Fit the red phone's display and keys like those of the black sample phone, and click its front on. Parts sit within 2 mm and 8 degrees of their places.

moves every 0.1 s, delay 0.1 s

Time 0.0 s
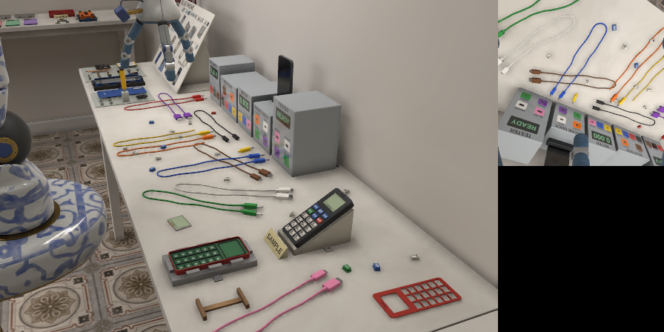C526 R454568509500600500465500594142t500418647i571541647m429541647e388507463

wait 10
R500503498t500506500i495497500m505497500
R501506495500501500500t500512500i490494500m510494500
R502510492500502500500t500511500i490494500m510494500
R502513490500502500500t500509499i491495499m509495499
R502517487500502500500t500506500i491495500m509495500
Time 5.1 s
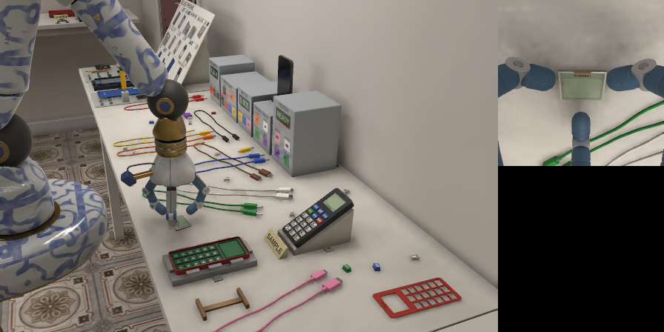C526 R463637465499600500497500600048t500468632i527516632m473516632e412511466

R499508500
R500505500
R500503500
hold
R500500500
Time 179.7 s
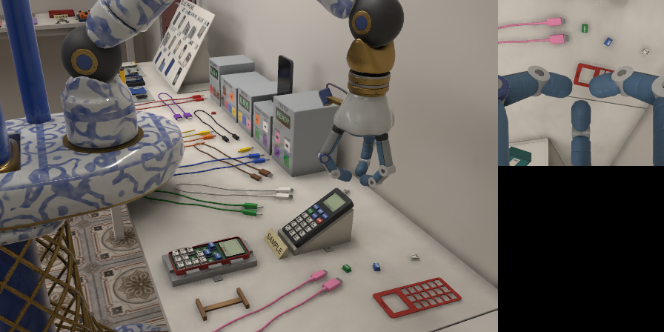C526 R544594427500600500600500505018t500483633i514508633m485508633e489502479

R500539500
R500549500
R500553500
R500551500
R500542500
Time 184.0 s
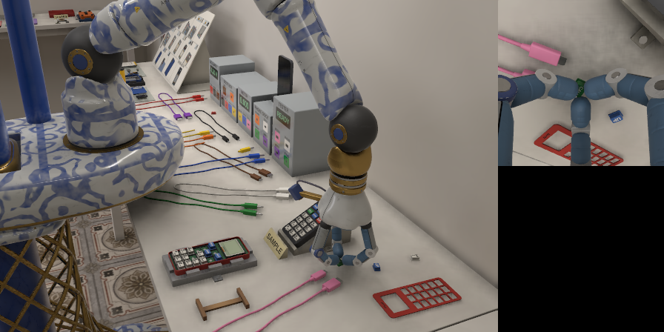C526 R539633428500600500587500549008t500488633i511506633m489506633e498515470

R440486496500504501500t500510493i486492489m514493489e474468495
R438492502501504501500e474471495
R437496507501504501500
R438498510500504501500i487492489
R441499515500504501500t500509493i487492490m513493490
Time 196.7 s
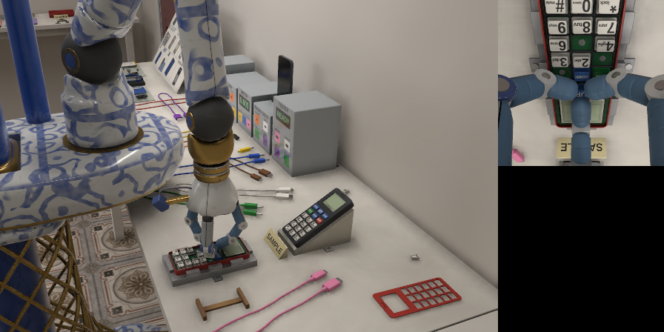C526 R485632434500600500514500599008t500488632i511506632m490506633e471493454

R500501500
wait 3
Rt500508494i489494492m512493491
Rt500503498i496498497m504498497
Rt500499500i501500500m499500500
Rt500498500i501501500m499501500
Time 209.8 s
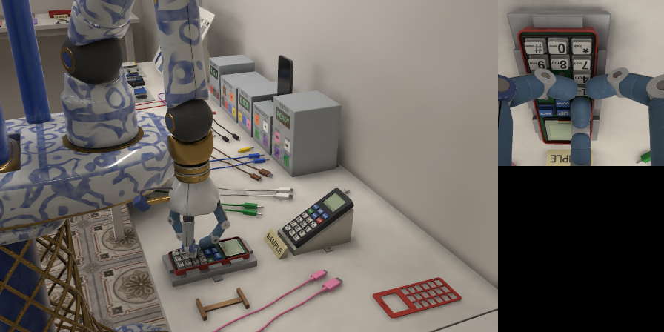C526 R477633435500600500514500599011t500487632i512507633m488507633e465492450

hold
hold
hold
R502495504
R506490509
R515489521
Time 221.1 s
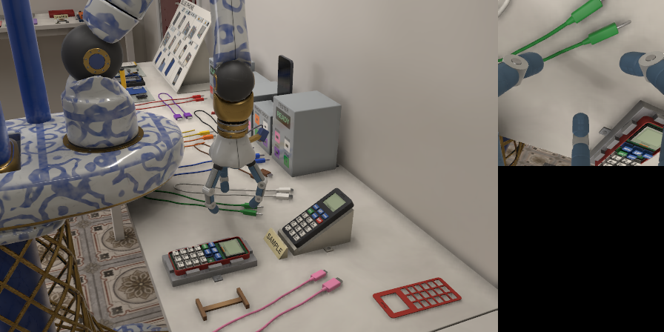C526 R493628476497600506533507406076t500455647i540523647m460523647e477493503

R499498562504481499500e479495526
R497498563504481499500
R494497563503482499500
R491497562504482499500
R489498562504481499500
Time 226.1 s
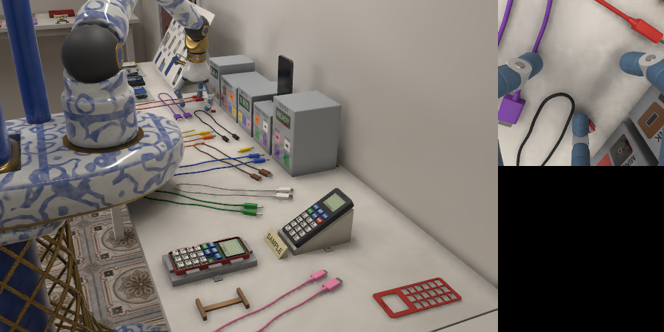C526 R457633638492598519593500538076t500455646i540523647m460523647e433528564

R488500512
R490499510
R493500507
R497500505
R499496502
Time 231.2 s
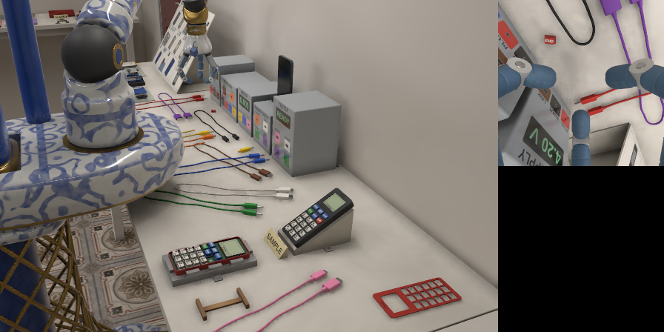C526 R462612632500600501415500553052t500466637i530517638m470517638e441519559

R521468472t500495505e504470479
R528481471499502500500e507479482
R538493472499503500500e514488487
R544500475t500498500e519496491
R542504483499502500500
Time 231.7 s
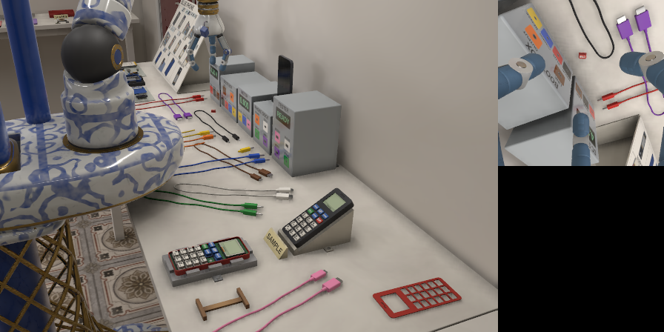C526 R474598617500600501418500557074t500456646i540523646m460523647e444505548

R533506491499502500500
R523504496
R514502498
R507501499
hold
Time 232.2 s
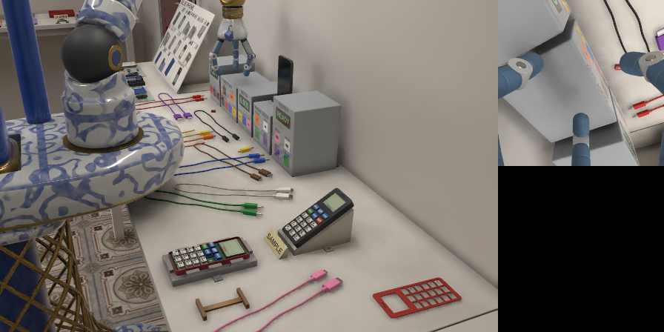C526 R489599612500600500419500558075t500455647i540523646m460523647e452507547

hold
hold
B499502500
B495506500
B489512500
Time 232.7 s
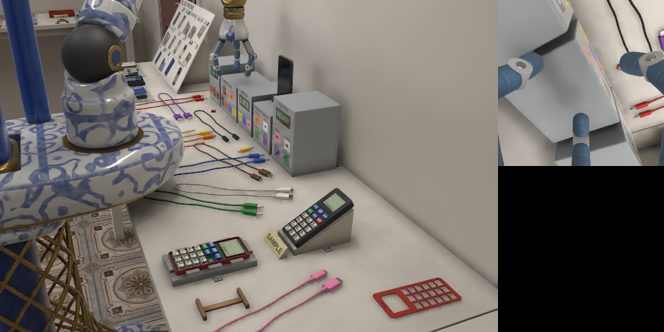C526 R490600612500600500419500558075t500455647i540523646m460523647e452507548

B483519500
B479524500
B477528500
B476529500
B476529500
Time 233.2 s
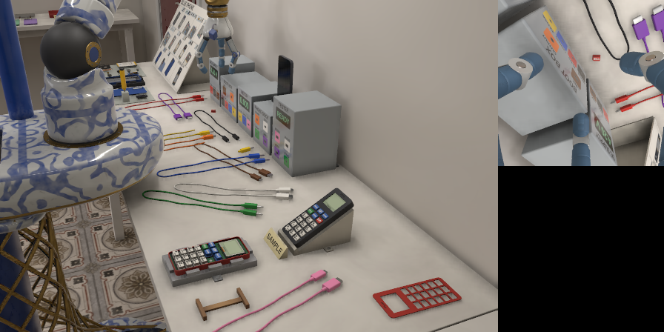C526 R477600619500600500419500558075t500455647i540523646m460523647e440507554

B477526500
B481523500
B485518499
R501500500 B491511500
hold
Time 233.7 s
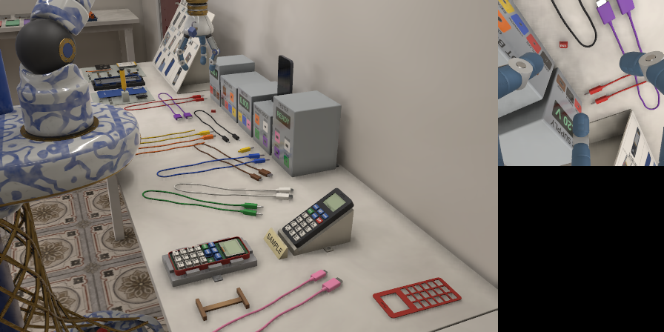C526 R463600627500600500419500559075t500455647i540523646m460523647e426507562

hold
hold
hold
R500502499
R504511495497500499500
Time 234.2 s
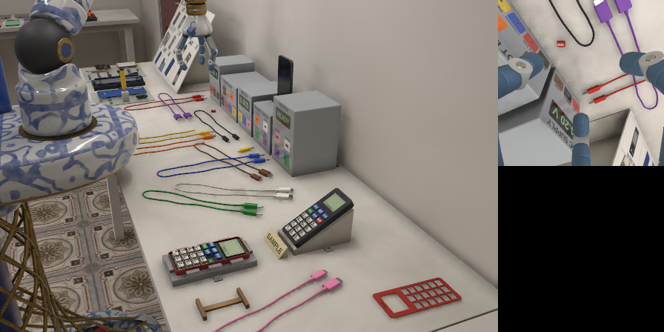C526 R463600627500600500419500558075t500455647i540523646m460523647e424507562

R508523491495501498500
R511536486494502497500
R513543483493502497500
R512540484493501497500
R510533488494501497500
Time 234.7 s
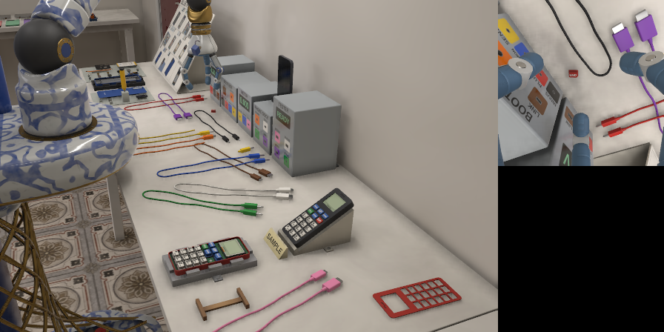C526 R468616620504599490420509560075t500455647i540523646m460523647e426514566

R505522493494501497500
R502515497494500497500
R500509500496500498500
R500506500
R500503500
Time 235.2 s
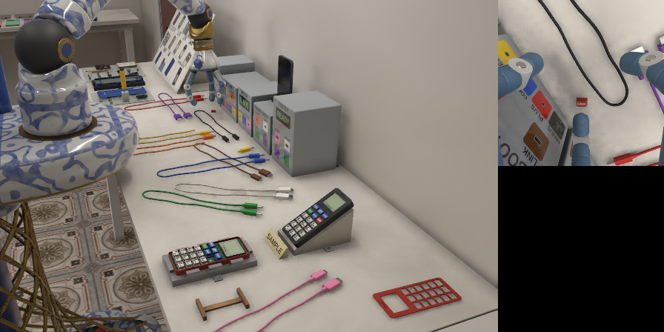C526 R470625618508598481422518559075t500455647i540523646m460523647e427523571

R500502500
hold
hold
hold
R503508497
R505516494
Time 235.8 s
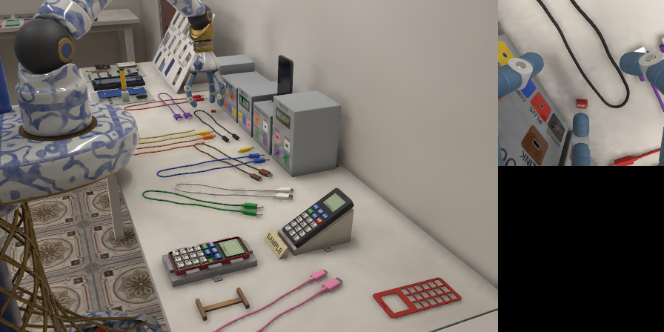C526 R470626618508598481422518559075t500455647i540523646m460523647e427524572

R504517494
R501512497
R500506499
R500503500
hold
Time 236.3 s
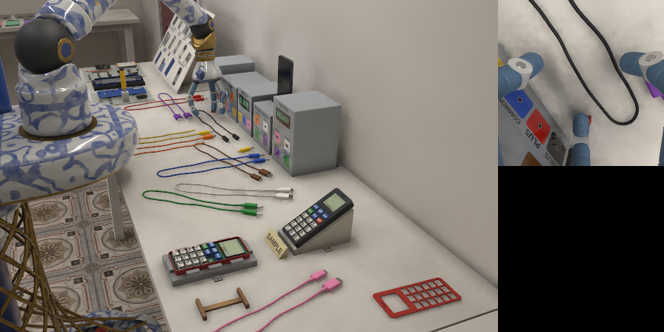C526 R471632616508598481422518560075t500455647i540523646m460523647e429527572

hold
R499500502
R497500503
R494500506
R492500509
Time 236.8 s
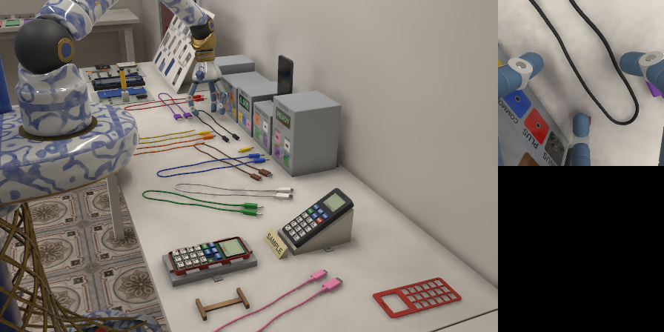C526 R471633617508598481422518559075t500455647i540523646m460523647e428527573

R489500511
R488500513
R487500515
R486500515
R486500515e489509507
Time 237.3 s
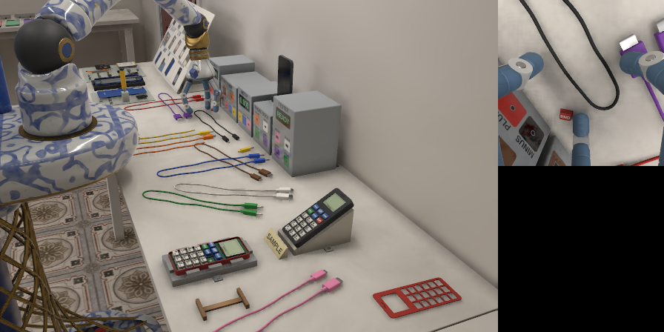C526 R465633623508598481422518559075t500455647i540523646m460523647e426530575

R487499514e489509507
R488500513e494508504
R491500511e496507503
R494500507e497505502
R495499504
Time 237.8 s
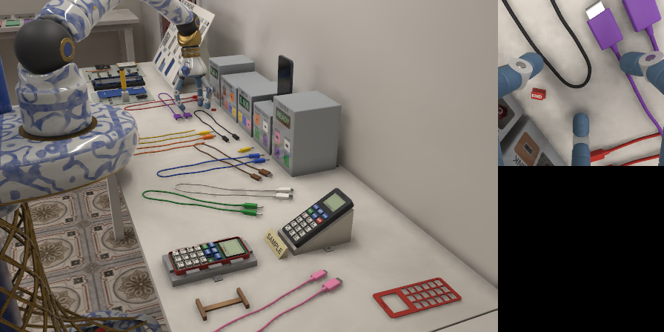C526 R459633630508598481422518559075t500455647i540523646m460523647e422535578

R498496502
R500493501
hold
hold
hold
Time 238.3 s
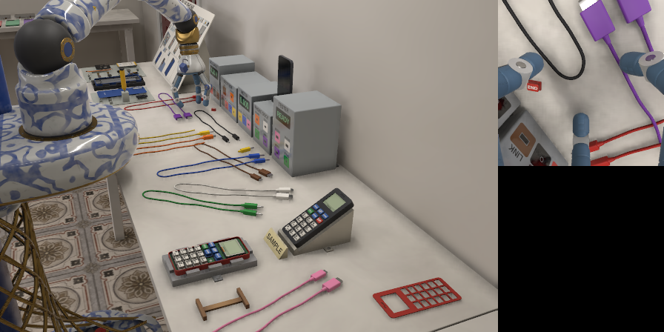C526 R458631631508598481422518559075t500455647i540523646m460523647e421534578

R500495499501500500500t500497500i502501500m498501500
R502491497502500500500
R506488492502500501500t500492500i507504500m493504500
R512489486502500501500t500488500i511506500m489506500
R517489479502500501500t500484500i514508500m486508500
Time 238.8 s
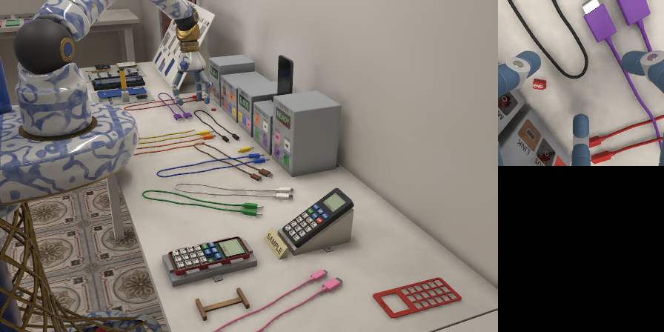C526 R459628630507598483421516560081t500451647i542524646m458524647e422530576

R520489474502500501500t500482500i516509500m484509500
R520490474502500501500
R517492478
R512497484501500501500
R508502490502500501500
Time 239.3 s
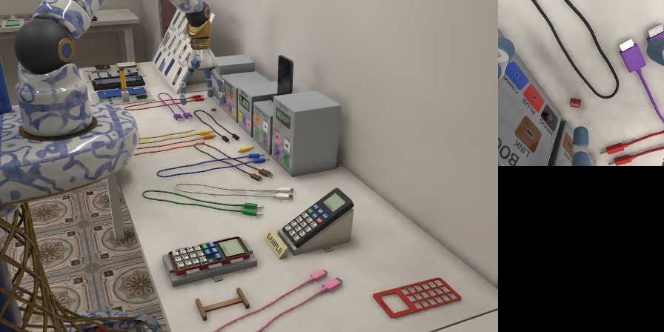C526 R468624618506599487421513560124t500430647i561535647m439535647e427519569

R504505495
R502505498
R500504500
R500503500
hold
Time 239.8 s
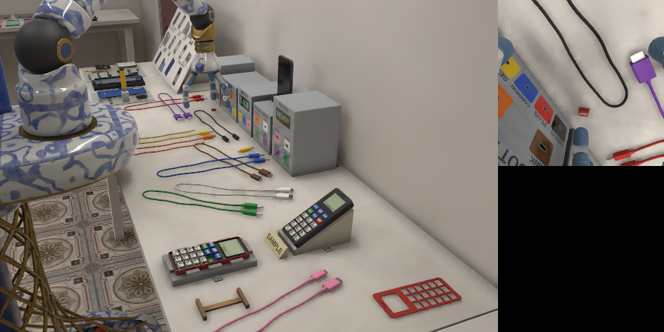C526 R470626616505599488421511560125t500429647i561535647m439535647e429518568

R500501500
hold
hold
hold
R504508498
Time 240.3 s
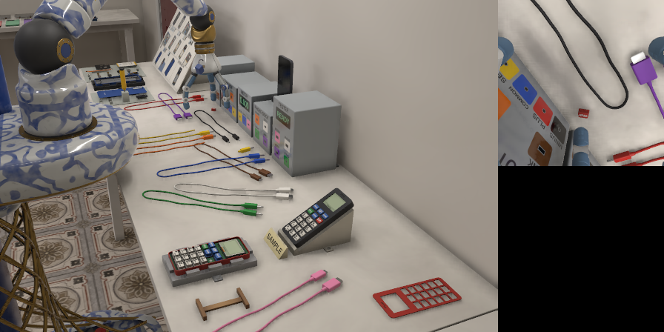C526 R470626616505599488421511560125t500429647i561535647m439535647e429519568

R507516497
R506517497
R502512498501500500500
R500506500
R500504500
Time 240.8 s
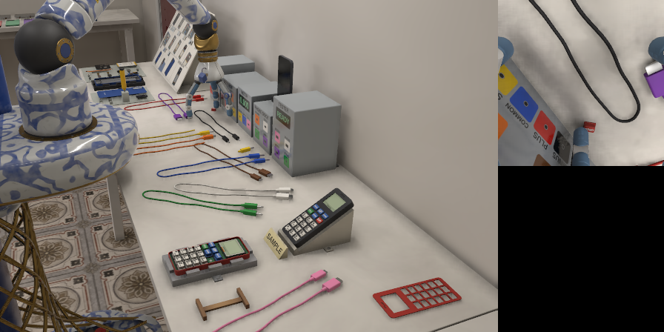C526 R472632615505599489421511561125t500429647i561535647m439535647e431522569

hold
Rm501500500
R498502500
R495502502
R489501504
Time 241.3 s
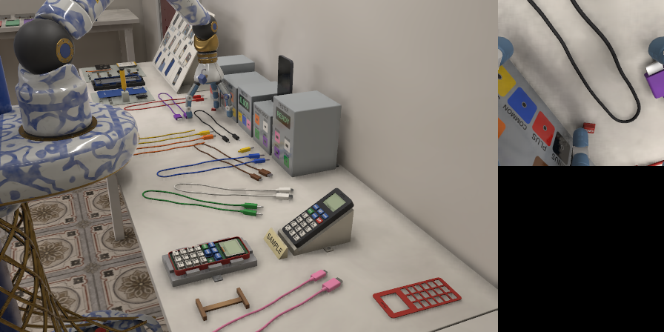C526 R472633615505599490421510561126t500429647i561535647m438535646e431522569

R485501506
R483501507
R481501507m502500501
R482501507
R483501506m503500501
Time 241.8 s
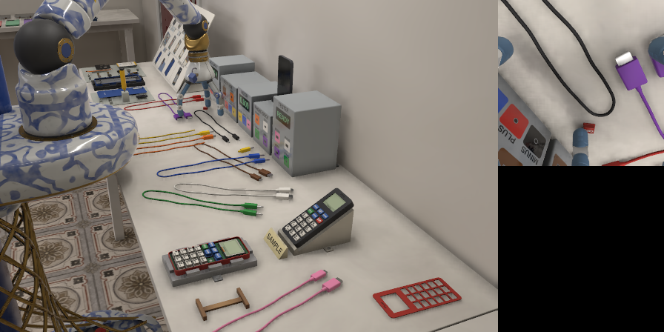C526 R464633618505599490421510561126t500429647i561535647m438535646e427521570

R487502505
R491501503
R496498501
R499495500
Rm502500500
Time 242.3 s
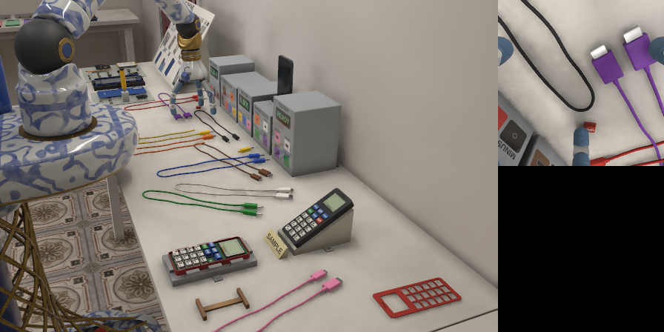C526 R459632620505599490421510561125t500429647i561535647m440535647e424521571

Rm499500500
hold
hold
R500498500t500506500i495497500m504497500
R500496500501500501500t500511500i491495500m509494500
R500495500t500511500i490494500m509495500e498496499
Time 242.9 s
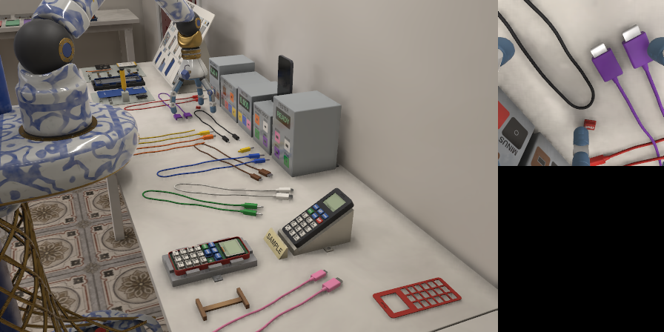C526 R459631620505599489421510561120t500432647i559534647m441534647e424521571

R500495500t500508500i490494500m509495500
R499494502501501500500t500505500i490494500m509495500
R500494504502501500500t500504500i490494500m509495500
R500495506502501501500t500505500i490494500m510494500
R500496508501501501500t500507500i490494496m510494497
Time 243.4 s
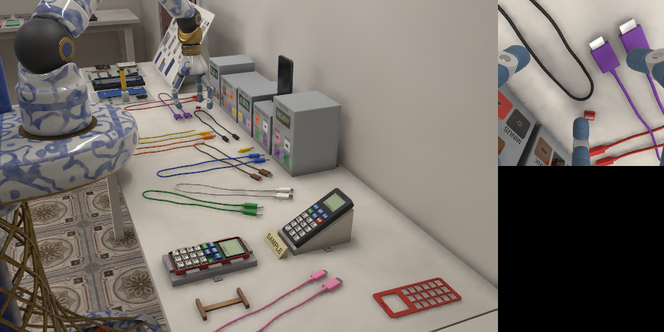C526 R459628621504600492422508562090t500444647i544525647m455526647e423519570

R500497510501502500500t500508500i490494492m510494494
R500498512502502500500t500508500i490494488m510494489
R499499513502503501500t500510496i490494489m510494488
R500499514502503501500t500512491i490495493m510495491
R500500515501503500500t500511489i490495497m509495496
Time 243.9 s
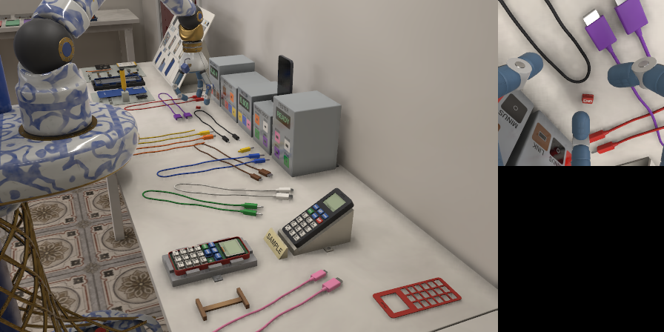C526 R459627627502600494424506565056t500457645i528516634m472516635e424521571

R500501514501503500500t500512489i491495499m509495498
R499502513502502500500t500510494i491495500m510494500
R500503511502502500500t500508497i496497500m504497500
R500503509502502501500t500506499i496498500m504497500
R500503507t500505500
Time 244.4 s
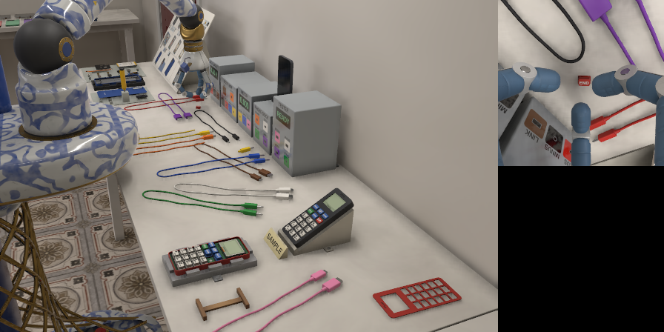C526 R459628634502600496427504568028t500473633i516510633m483510633e425526574

R500504506502501500500t500504500m502499500
R500504505502501500500t500507500
R500503503m501500500
R500503502501501501500t500501499i499499499
R500503502t500502498i495497497m506497497
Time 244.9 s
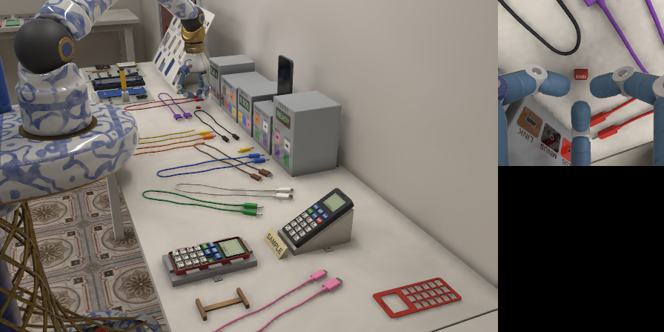C526 R459630637501600499428502570020t500482633i515509633m485509633e425529574

R500502501502501500500t500502500i501500500m501500500
R500502501501500500500t500503499i497498498m503498498
Rt500501501i503501501m498501501
R500502500i502501501m498501501
R500502500
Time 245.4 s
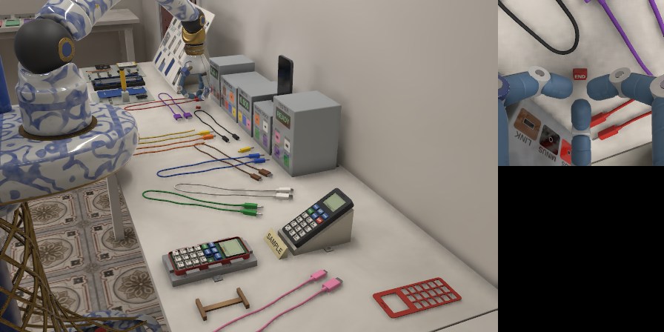C526 R459631638500600500429500570015t500483632i513507631m487507631e426530575

hold
hold
R500500500
hold
R500501500
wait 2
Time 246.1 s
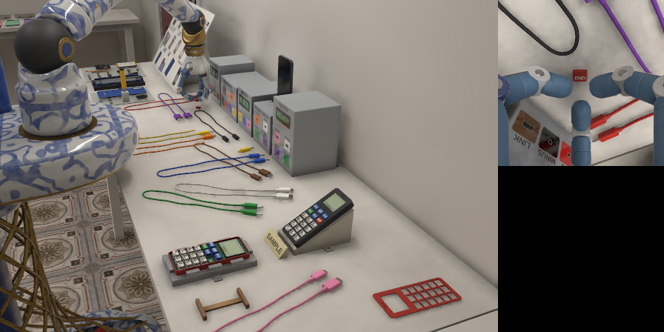C526 R459632638500600500429500570018t500483632i515508632m486508632e426530575

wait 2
R500508500
R500515499500499500500
R500515499
R500510499
R500505500
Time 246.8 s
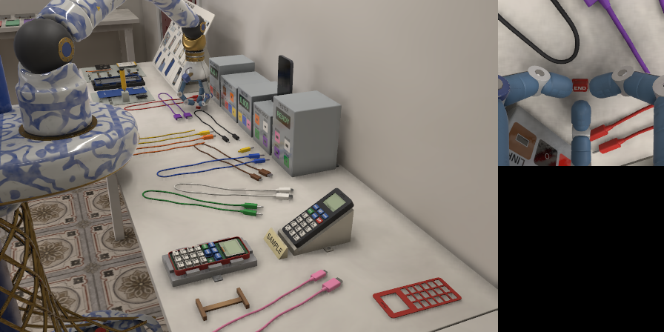C526 R459637637500600500428500569018t500483632i515508632m486508632e427533576

R500503500
R500502500
hold
hold
Rt500503500i498499500m502499500
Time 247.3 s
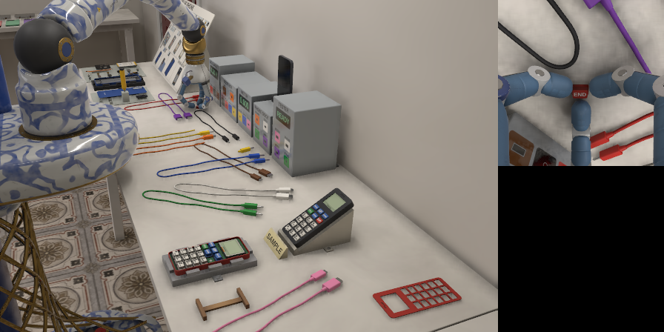C526 R459639638500600500428500569018t500483632i515508632m486508632e427534576

Rt500505500i496498500m504498500
Rt500505500
Rt500504500i496498500m504497500
Rt500501499i497499499m503498498
Rt500507495i490494493m510494492
Rt500513490i483490485m517490485
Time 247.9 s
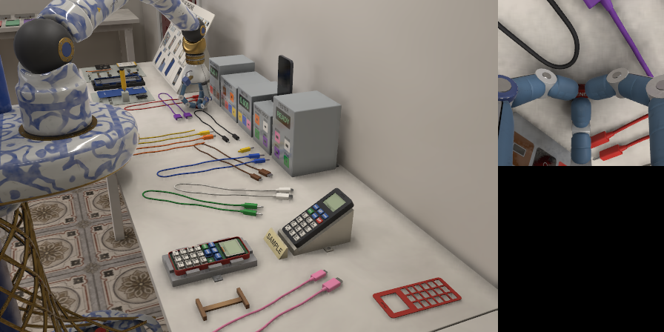C526 R459639638500600500428500569009t500488633i511506633m489506633e427534576

Rt500514489i481489483m519490483
Rt500514490i482489484m518490484
Rt500513490i483490485m517490485
Rt500512491m517491486
R500499499i484491486m516491487
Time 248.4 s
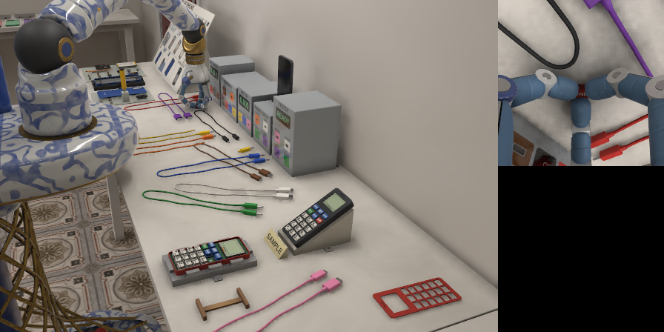C526 R459639638500600500428500569008t500488632i511506632m490506632e427534576

R500495498500501500500t500511492i485491487m515491488
R501491494500503500500m515492488
R502490485500508500500i485491488
R503490475501514500500i486491488
R505490463500521500500
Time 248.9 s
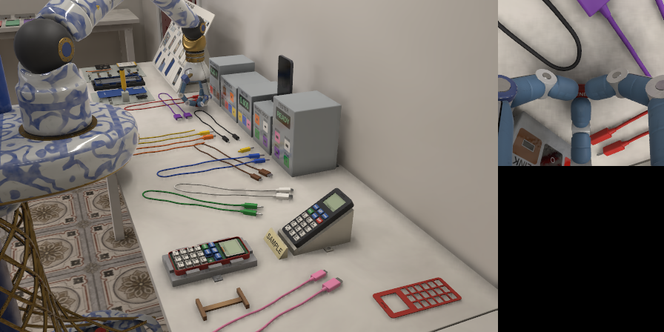C526 R459636635500600500432500573008t500488632i511506632m490506632e427530574

R507490452500527500500e494465484
R507490444500532500500t500510493m514492489e493465482
R508489439500535500500e495465480
R508490436499536500500e498469479
R509492435499536501500e499473479
